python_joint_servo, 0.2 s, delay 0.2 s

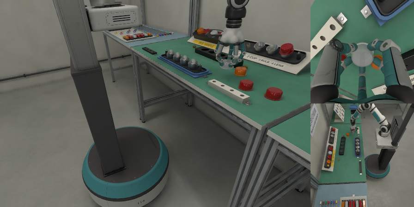R joints 33 46 101 0 33 -33, 510 -293 884, 0 -1 -100, 100 1 0, 49, tips 0 -31 146, 30 -10 146, 20 27 146, -20 27 146, -30 -10 145. Torso joints 771. Base. Camera -92 -882 1167, 31 79 -53, 92 -40 -6
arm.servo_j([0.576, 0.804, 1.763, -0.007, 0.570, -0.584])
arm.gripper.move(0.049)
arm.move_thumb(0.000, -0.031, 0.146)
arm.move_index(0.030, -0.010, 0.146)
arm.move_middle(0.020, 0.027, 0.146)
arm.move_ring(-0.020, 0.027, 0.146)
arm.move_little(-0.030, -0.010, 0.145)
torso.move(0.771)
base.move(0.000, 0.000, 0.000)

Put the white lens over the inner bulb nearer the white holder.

arm.servo_j([0.457, 0.637, 2.008, -0.004, 0.496, -0.722])
arm.gripper.move(0.035)
arm.move_thumb(0.000, -0.024, 0.144)
arm.move_index(0.019, -0.006, 0.142)
arm.move_middle(0.013, 0.017, 0.141)
arm.move_ring(-0.012, 0.017, 0.142)
arm.move_little(-0.020, -0.007, 0.142)
